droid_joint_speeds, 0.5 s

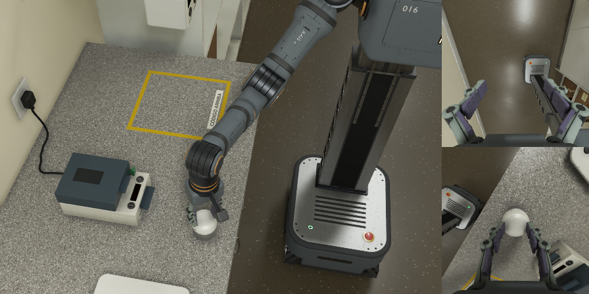R joints 46 29 60 20 -107 129, 581 -449 77, 1 -1 -100, 59 -81 2, 45. L joints 0 137 117 134 -71 19, 398 340 295, 0 0 -100, 0 -100 0, 106. Torso joints 779. Camera 1183 -308 1156, -60 -10 -79, -18 98 1

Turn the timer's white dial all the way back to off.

[0.01, 0.00, -0.02, 0.00, 0.00, 0.67, 0.61, -0.01, 0.01, -0.01, 0.01, 0.01, -0.01, 0.00, -0.001]
